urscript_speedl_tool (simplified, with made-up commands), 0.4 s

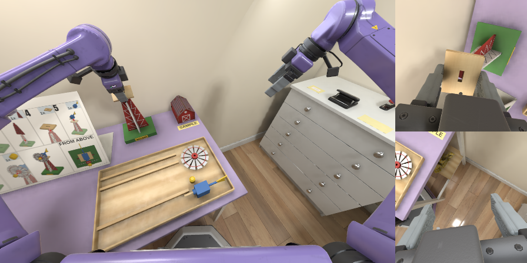R 274 248 451, -39 90 19, 44 0 90, 94. L -302 283 464, -20 88 43, 37 47 -80, 55. Base. Camera 515, 0 74 67, 100 0 0

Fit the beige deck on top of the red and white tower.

right: speedl(in_tool([0.000, 0.000, 0.000, 0.00, 0.00, 0.00]), a=5)
right: rq_move(1)
left: speedl(in_tool([-0.001, -0.004, 0.008, -0.68, 0.00, 0.00]), a=5)
left: rq_move(132)
set_base([0.000, 0.000, 0.000])
